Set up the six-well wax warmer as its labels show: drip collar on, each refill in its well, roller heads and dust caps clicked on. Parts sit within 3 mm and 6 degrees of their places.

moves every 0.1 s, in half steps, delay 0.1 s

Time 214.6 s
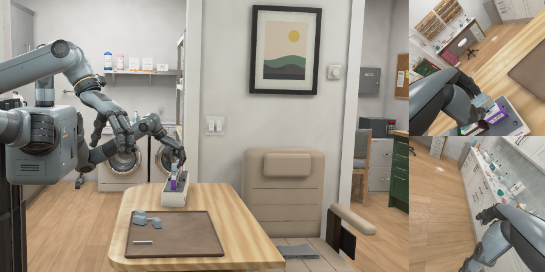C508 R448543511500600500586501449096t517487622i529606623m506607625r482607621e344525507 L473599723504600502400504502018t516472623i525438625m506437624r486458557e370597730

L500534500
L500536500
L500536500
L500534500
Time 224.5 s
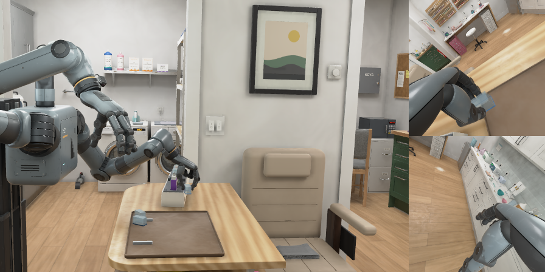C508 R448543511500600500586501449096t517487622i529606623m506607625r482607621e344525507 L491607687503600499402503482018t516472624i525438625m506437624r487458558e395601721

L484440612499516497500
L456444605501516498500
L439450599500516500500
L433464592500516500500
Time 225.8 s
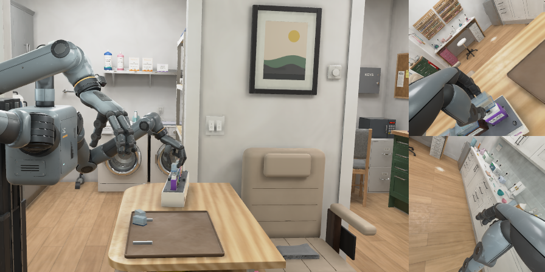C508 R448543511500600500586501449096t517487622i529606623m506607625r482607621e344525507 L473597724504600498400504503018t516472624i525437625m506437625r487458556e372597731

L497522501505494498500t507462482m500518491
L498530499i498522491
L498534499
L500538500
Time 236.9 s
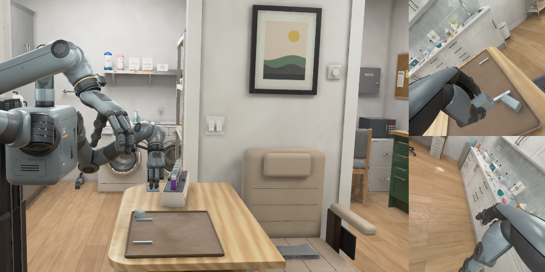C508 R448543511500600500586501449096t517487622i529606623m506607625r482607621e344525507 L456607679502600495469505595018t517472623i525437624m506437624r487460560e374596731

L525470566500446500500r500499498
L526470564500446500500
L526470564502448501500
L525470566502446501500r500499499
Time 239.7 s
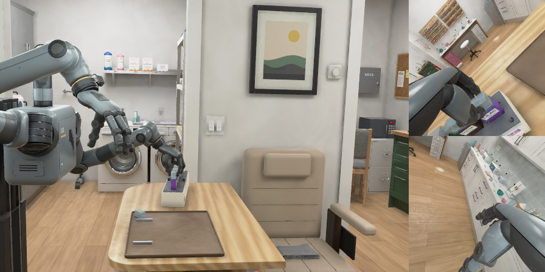C508 R447543510500600501586500449096t517487622i529606623m506607625r482607621e344525507 L473606723509599506400509503017t515471623i525437625m506437624r486457557e365598729

L499504502
L499502502
L500502500
hold
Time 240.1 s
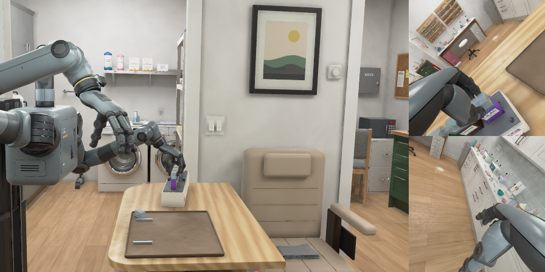C508 R448543511499600500586501449096t517487622i529606623m506607625r482607621e344525507 L473605723507600504400507504017t516471623i525437625m506437624r486457557e365597730

hold
hold
L499482502
L499458502
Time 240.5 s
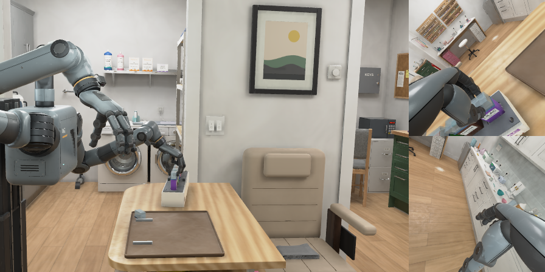C508 R448543511500600500586501449096t517487622i529606623m506607625r482607621e344525507 L473605723507600504400507504017t516471623i525437625m506437624r486457557e366597730

L502434512
L502426529
L501448567
L501478606
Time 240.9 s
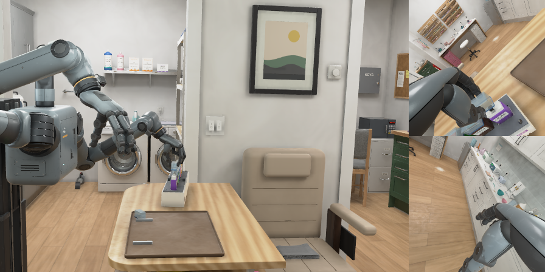C508 R448543510500600500586501449096t517487622i529606623m506607625r482607621e344525507 L473592728507600505400507504017t516471623i525437625m506437624r486457557e371592734

L503496624498500499500
L504502624
L503504622
L501504621501500498500
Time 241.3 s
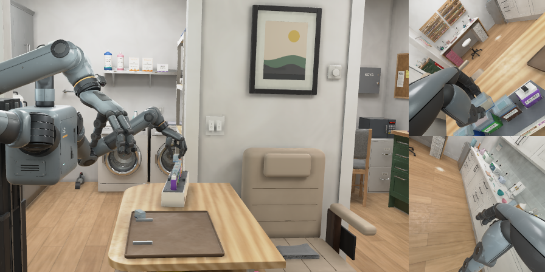C508 R448543511500600500586500449096t517487622i529606623m506607625r482607621e344525507 L473591755507600504400507504017t516471623i525437625m506437624r486457557e373588737

L501504621
L503504622
L503508622
L504510620
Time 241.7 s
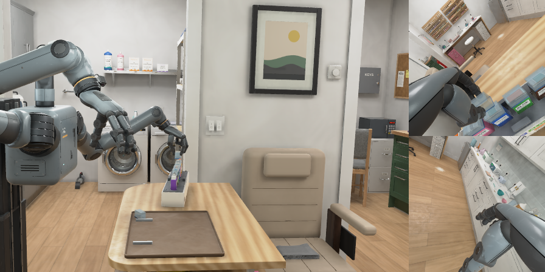C508 R448543511500600500586501449096t517487622i529606623m506607625r482607621e344525507 L474592782507600503400507504017t516471623i525437625m506437624r486457557e380580741

L503512611
L502514598
L500518571503498499500
L500520543
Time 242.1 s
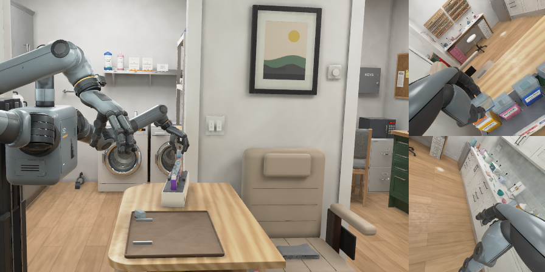C508 R448543511500600500586500449096t517487622i529606623m506607625r482607621e344525507 L474596805507600503400507504017t516471623i525437625m506437624r486457557e391569744

L501514520
hold
L500500500t505463483
hold
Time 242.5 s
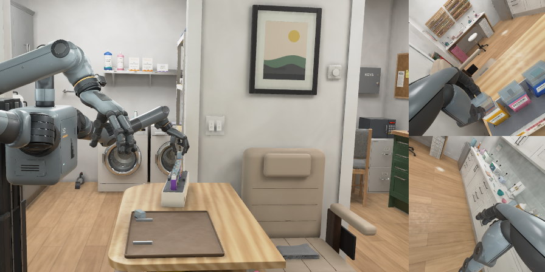C508 R448543511500600500586501449096t517487622i529606623m506607625r482607621e344525507 L474598809507600504400507504017t516471623i525437625m506437624r486457557e393567743

L500502500
L501514498
L499526497
L499530497
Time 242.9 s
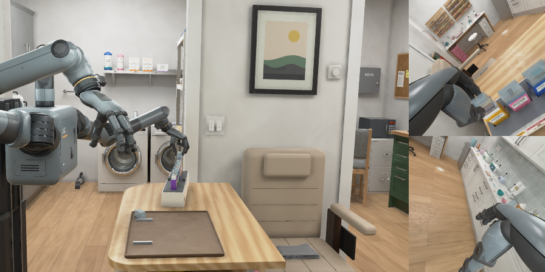C508 R448543511500600500586501449096t517487622i529606623m506607625r482607621e344525507 L474600809507600504400507504017t515471623i525437625m506437624r486457557e393569743

L500532500
L500532500
L500532500
L500532500
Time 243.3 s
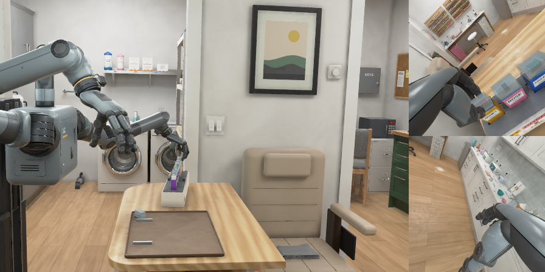C508 R448543511500600500586501449096t517487622i529606623m506607625r482607621e344525507 L474606809507600504400507503017t515471623i525437625m506437624r486457557e392571742

L500542500
L499542502
L501538503
L501520503
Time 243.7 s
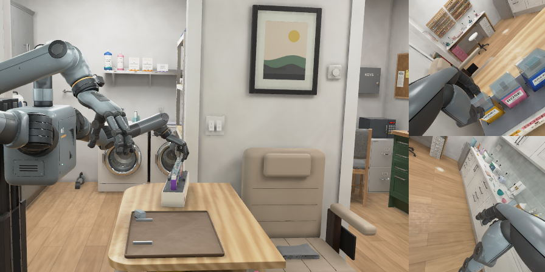C508 R447543510500600501586501449096t517487622i529606623m506607625r482607621e344525507 L474607809509599506400509503017t515471623i525437625m506437624r486457557e393571742

L499504502
L499502502
L500502500
hold
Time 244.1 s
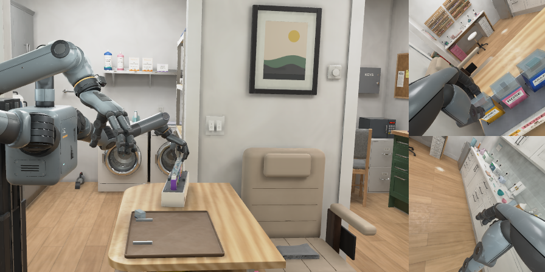C508 R448543511499600500586501449096t517487622i529606623m506607625r482607621e344525507 L474606809507600504400507503017t515471623i525437625m506437624r486457557e392571742

L500502500
hold
Lt504471489i499515495m500514494
Lt501490497i500505498m500505498
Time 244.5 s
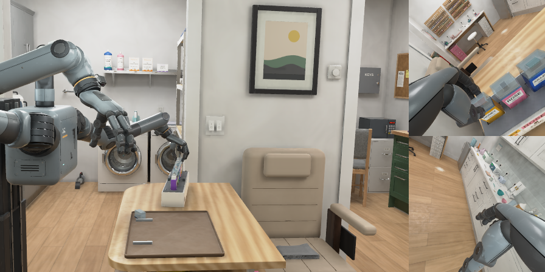C508 R448543511500600500586501449096t517487622i529606623m506607625r482607621e344525507 L474606809507600504400507504018t515471623i525437625m506437624r486457557e393571742

L500504500t500501500i500499500m500499500
Lt500501500i500499500m500499500
L500498500t500501500i500498500m500498500
L500478500500502500500t500501500i500498500m500498500
L498452493500504500500t501505500i501494500m500495500r500501501
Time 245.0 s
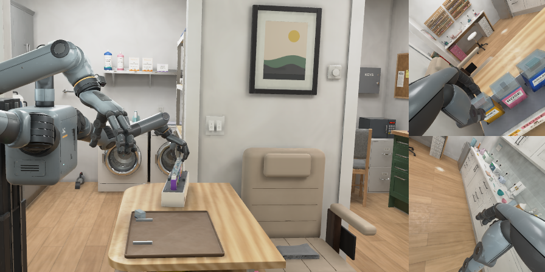C508 R448543511500600500586501449096t517487622i529606623m506607625r482607621e344525507 L474606809507600504400507504023t515474623i525435625m506434625r486457557e393571742

L494426472500514500500t501507500i501493500m500494500r500501505
L486418447500526500500t501505500r500503507
L480438421500540500500t501501500i500498500r500502507
L475470400497552501500r500501505
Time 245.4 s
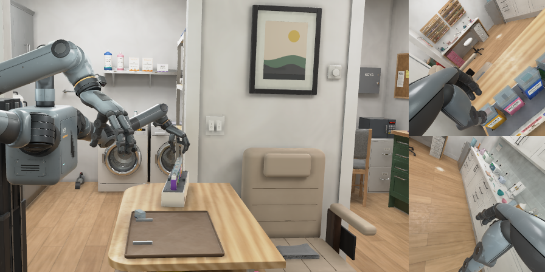C508 R448543511499600500586501449096t517487622i529606623m506607625r482607621e344525507 L473591800508600504402507518035t516479623i526428625m506428625r487459562e388570744

L474500391497558501500
L474516391497558501500
L474526391497558501500r500500501
L474528391497558501500e475526492
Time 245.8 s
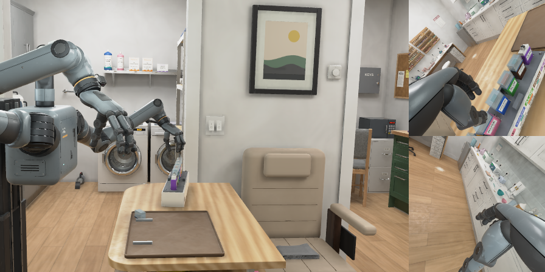C508 R448543511499600500586501449096t517487622i529606623m506607625r482607621e344525507 L467591777508600500418506556034t516479623i526428625m506428625r487460566e381578742

L474528391497558501500e465506501
L475528389499558504500e460490508
L473528388499558504500e468486509
L474528391497558503500e476484507
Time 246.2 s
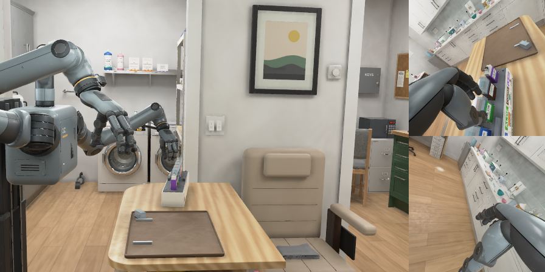C508 R448543511499600500586501449096t517487622i529606623m506607625r482607621e344525507 L461597753505600497449505586034t516479623i526428625m506428625r487460567e374577743

L474528391497558501500e485488505
L475530389499556502500e493484506
L475530389499556502500e505490504
L474528391499556502500e512480507
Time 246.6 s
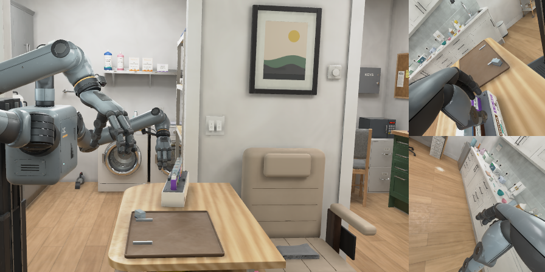C508 R448543511500600500586501449096t517487622i529606623m506607625r482607621e344525507 L456603729503600496490505599034t516479623i526428625m506428625r487460567e372574744

L474528391497556501500e524484505
L474528391499556502500
L475528389499558502500e544498498
L475528389499556502500e553494495
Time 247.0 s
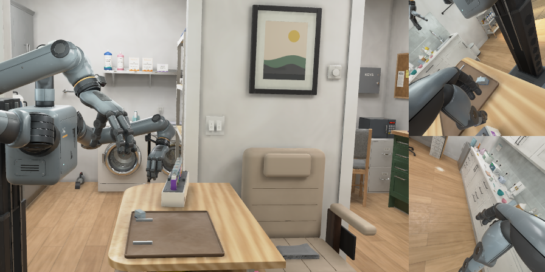C508 R448543511500600500586500449096t517487622i529606623m506607625r482607621e344525507 L450609704499600495532505594034t516479623i526428625m506428625r487460567e379572745

L476532392499556502500e558506489
L476538393499554502500e568514480
L477546401500550500500e565526472
L480554415500544500500e561522470
